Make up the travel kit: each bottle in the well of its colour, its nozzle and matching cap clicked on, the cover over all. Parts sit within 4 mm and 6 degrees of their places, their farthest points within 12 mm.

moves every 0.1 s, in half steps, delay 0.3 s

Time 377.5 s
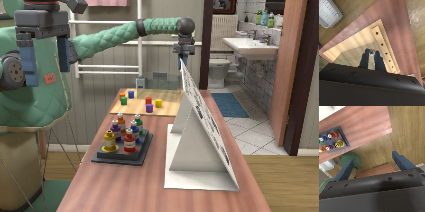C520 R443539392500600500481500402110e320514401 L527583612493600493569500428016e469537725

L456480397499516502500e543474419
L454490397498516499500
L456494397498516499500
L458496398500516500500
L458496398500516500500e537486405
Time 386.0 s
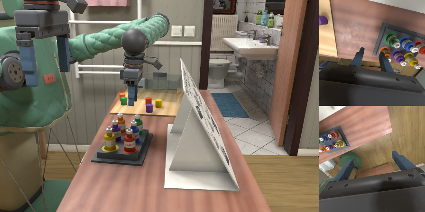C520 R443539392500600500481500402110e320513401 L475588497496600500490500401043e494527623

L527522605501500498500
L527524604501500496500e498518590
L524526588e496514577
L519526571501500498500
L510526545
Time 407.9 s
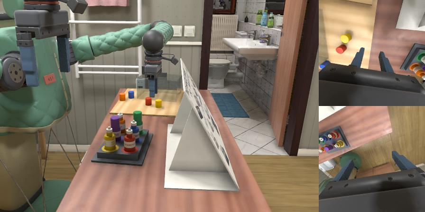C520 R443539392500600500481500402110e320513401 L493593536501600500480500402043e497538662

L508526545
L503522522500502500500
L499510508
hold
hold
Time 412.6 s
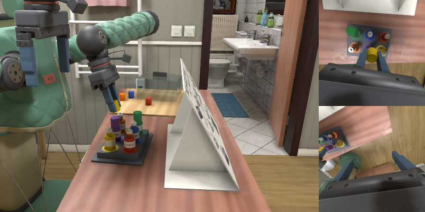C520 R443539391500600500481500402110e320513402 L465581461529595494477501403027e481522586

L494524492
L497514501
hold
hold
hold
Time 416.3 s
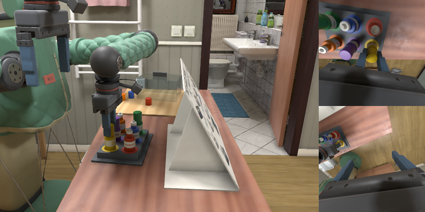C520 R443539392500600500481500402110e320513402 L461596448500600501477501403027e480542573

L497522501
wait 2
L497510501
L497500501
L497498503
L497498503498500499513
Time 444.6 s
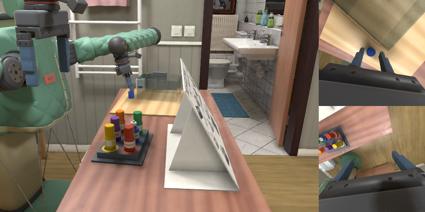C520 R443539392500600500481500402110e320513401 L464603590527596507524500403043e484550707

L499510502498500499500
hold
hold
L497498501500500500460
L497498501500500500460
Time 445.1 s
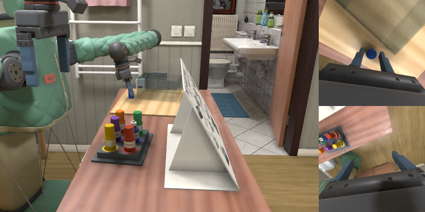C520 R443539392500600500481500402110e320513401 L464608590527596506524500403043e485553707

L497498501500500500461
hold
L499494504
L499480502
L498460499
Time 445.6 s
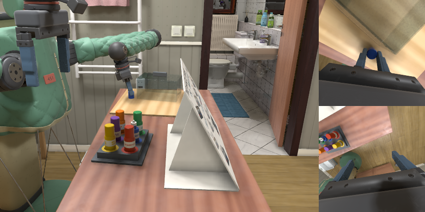C520 R443539392500600500481500402110e320513401 L464608590527596507524500403028e485553706

L499436496
L499416491
L501404477501500498500e504440470
L502400461501502496500e510432449
L505412441502502494500
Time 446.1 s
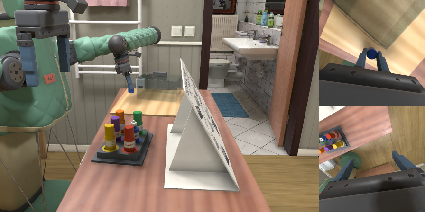C520 R443539392500600500481500402110e320513401 L464599589527596506524500403028e484548706

L506424424500502494500e523440411
L508446410500504494500e511418401
L510460400501504492500e512422392
L508478393501504490500e519450378
L507492395501506490500e523478379
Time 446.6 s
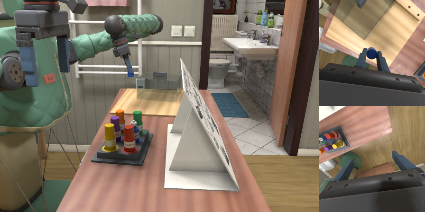C520 R443539391500600500481500402110e320513401 L466576574530595507523500403028e487531692

L510498394501506492500e520488380
L510502394501504492500e516492381
L510504394501504492500e509494381
L508502393499506489500
L508500393499506489500
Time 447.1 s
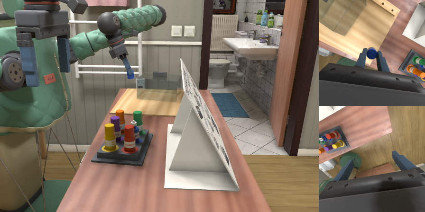C520 R443539391500600500481500402110e320513401 L468573545538592508519500402028e491517662

L510502392499504489500
L510502394501504492500
L510502394501506492500e486500388
L510502392499506491500e482500389
L508500391499504489500e479504392
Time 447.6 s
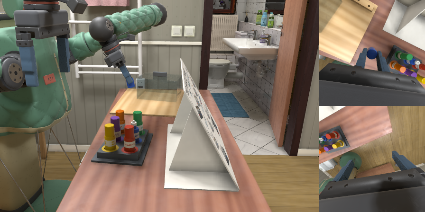C520 R443539391500600500481500402110e320513401 L471574516545589507515500401028e491515632

L508502393499504489500e476512393
L510504392499506491500e472514392
L512510392499506491500e469516395
L510514398499506491500e468522399
L506520410499504491500e468526405
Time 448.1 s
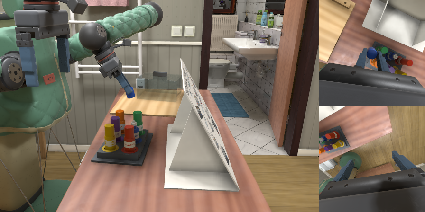C520 R443539391500600500481500402110e320513401 L473575486553585506511500401028e485514605

L505524426500504494500
L504526457
L503522484499502497500
L503510499
hold
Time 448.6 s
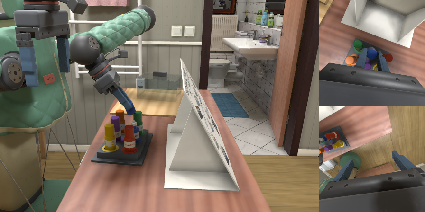C520 R443539391500600500481500402110e320513402 L475580463558582505508500400028e477518582

hold
hold
L497508503
L499516504
L499516504
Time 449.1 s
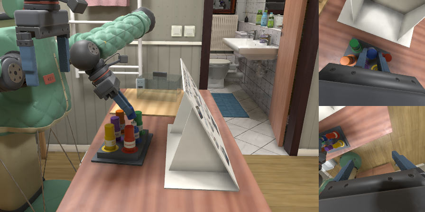C520 R443539392500600500481500402110e320513402 L476583461559581504507500400028e477520580

L501510503
L503502503
L506498502499500502500
L508496502498500512500
L505498504498500525500e515532505
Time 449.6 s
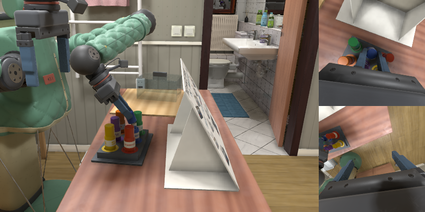C520 R443539392500600500481500402110e320513402 L476587461559581504507500400028e478522579

L505500504498500531500
L503500503498500533500
L503502503498500533500
L503504503496500530500
L499502502498500518500
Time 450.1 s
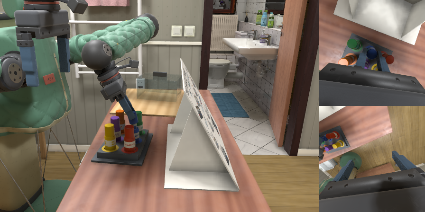C520 R443539392500600500481500402110e320513402 L478587461543590503507500400028e481526582

hold
hold
hold
hold
hold
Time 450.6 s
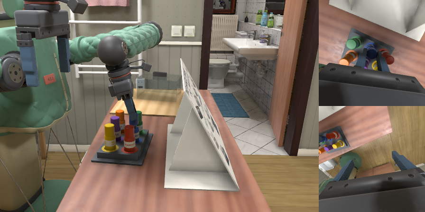C520 R443539391500600500481500402110e320513402 L479588461527596502507500400028e485534585

hold
L499496504
L499496504
hold
hold
L499508504
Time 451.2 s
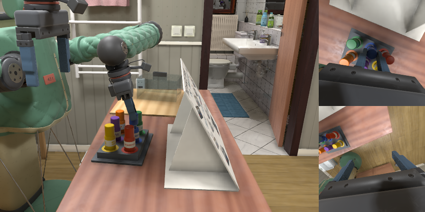C520 R443539392500600500481500402110e320513402 L479588461527596502507500400028e485534585

L497516503
L497518501
L499520502
L499526502e498518487
L501514503
L499514502
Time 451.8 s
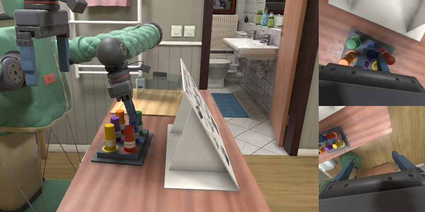C520 R443539392500600500481500402110e320513402 L479589461528596502507499400028e485535585

L501516503
L501518503
L501520503
hold
hold
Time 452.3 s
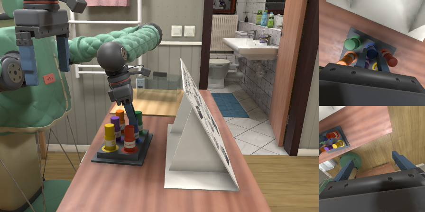C520 R443539392500600500481500402110e320513402 L479592462528596502507500400028e486536585

L501510503
L501500503
L501498503
L499498502500500500512
hold
hold
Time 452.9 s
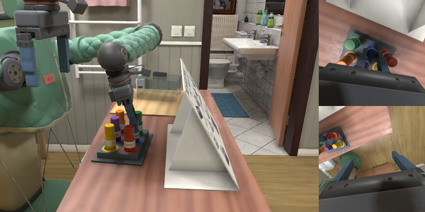C520 R443539391500600500481500402110e320513402 L479592461527596502507500400028e486536585

hold
L499492504498500499500
L497478503
L499464504
L500460513
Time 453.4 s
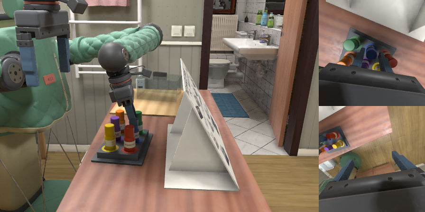C520 R443539391500600500481500402110e320513402 L479593461527596503507501400040e486536585

L502464526e501488509
L505470550499504502500e513490536
L509472575501506504500e524496562
L513478597500506506500e531504580
L514482606500506506496e531508590
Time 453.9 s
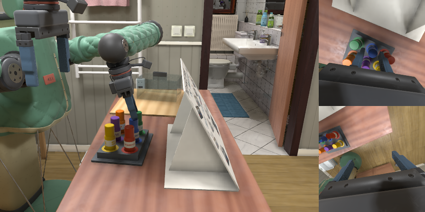C520 R443539391500600500481500402110e320513402 L479586464527596502507500400040e486533588

L515486610499506508500e529508598
L513488609499508508500e525514597
L513488609502508507500e521516595
L514490612502506507500e518518599
L515492610502506507500e513516597
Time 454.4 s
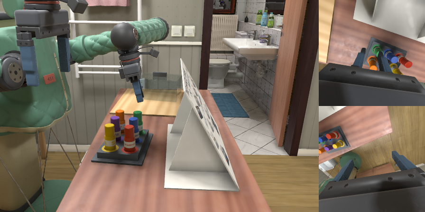C520 R443539392500600500481500402110e320513401 L483581485523597500502500400036e494531613

L516492611500508506500
L514490612500508506500
L514490612502506507500
L514490612502506507500e494516601
L515490610502506507500e490516602
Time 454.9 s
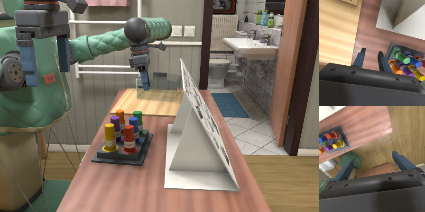C520 R443539392500600500481500402110e320513401 L487579516517599498494499400036e498534642

L514488612502508507500e485518603
L515490610502508507500e482520595
L516490612502508507500e477520598
L514492612502506507500
L514492612502506507500
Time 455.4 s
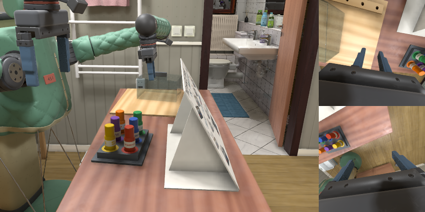C520 R443539392500600500481500402110e320513401 L491577542511599498489499401036e496538671

L515492610502506507500
L515494610502508507500
L513498609502508507500e457518585
L511504594503506505500
L507508574501504504500
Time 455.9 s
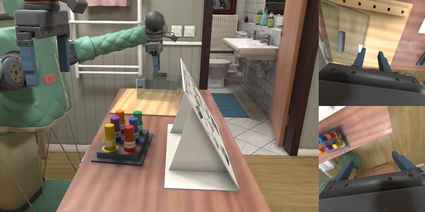C520 R443539392500600500481500402110e320514401 L496575574505600499482500402036e487543699

L504516546
L503516524
L501510509
L499502502
hold
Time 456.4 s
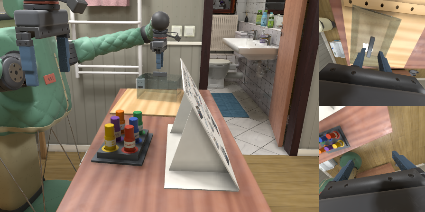C520 R443539392500600500481500402110e320514401 L499577596500600499477499403036e477548718

hold
L497510501500502500500
L497522501
L497528501
L497528501
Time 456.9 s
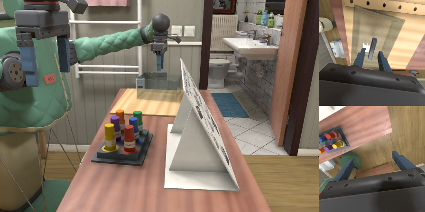C520 R443539392500600500481500402110e320514401 L499579597500600500477500403036e477549718

L497520501
L499510502
L499502504
hold
L497498501500500500464
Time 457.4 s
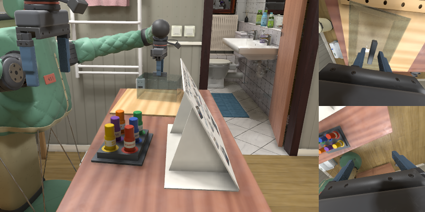C520 R443539392500600500481500402110e320514401 L499586596500600500476500403036e477552719

hold
hold
hold
hold
hold
